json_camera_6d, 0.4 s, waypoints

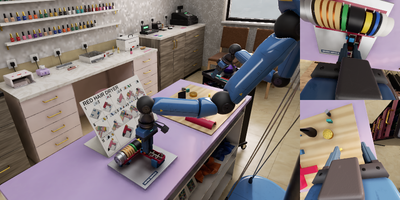R 468 -180 1558, -32 62 71, 70 -35 62, 68. L -11 218 991, 3 89 46, 63 -38 68, 19. Base. Camera 730, -4 -89 -46
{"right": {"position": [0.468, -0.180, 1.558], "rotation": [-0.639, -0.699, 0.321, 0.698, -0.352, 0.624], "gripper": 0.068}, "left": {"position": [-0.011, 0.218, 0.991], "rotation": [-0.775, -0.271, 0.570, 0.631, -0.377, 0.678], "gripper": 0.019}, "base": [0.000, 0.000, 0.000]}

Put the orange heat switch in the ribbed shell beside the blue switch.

{"right": {"position": [0.469, -0.180, 1.557], "rotation": [-0.637, -0.700, 0.324, 0.699, -0.347, 0.625], "gripper": 0.068}, "left": {"position": [-0.010, 0.225, 0.997], "rotation": [-0.775, -0.264, 0.574, 0.631, -0.377, 0.678], "gripper": 0.000}, "base": [0.000, 0.000, 0.001]}
